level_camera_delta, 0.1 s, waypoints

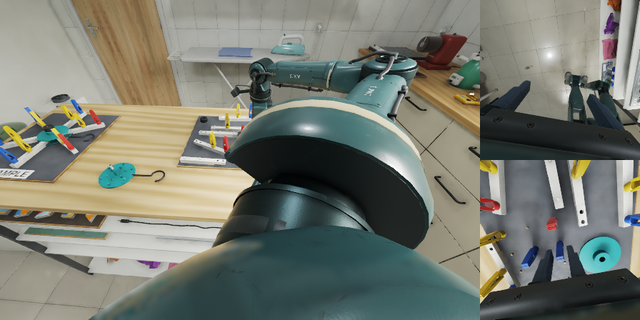R 64 397 566, 0 100 0, 7 0 100, 27. L -374 293 -258, 0 100 0, 43 0 90, 110. Base. Head -65 45. Camera 458, 0 70 71, 100 0 0

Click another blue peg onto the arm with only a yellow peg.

R500498500500498500473 L500501500500500500500 B500500501
